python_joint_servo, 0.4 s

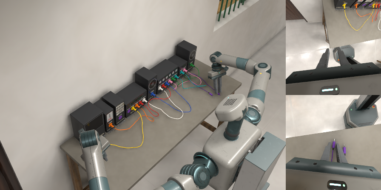R joints 100 76 -112 81 -78 97 21, 451 -631 22, -33 11 -94, 30 96 0, 22. L joints 133 81 -99 107 -62 107 -145, 440 472 311, 10 -25 -96, 0 -97 25, 34. Torso joints 627. Base. Camera -278 1000 1580, 48 -54 -69, -73 -68 2
right.servo_j([1.738, 1.329, -1.948, 1.412, -1.368, 1.693, 0.363])
right.gripper.move(0.022)
left.servo_j([2.320, 1.410, -1.728, 1.873, -1.086, 1.861, -2.524])
left.gripper.move(0.034)
torso.move(0.627)
base.move(0.000, 0.000, 0.000)

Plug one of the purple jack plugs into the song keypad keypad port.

right.servo_j([1.725, 1.330, -1.949, 1.419, -1.373, 1.672, 0.368])
right.gripper.move(0.000)
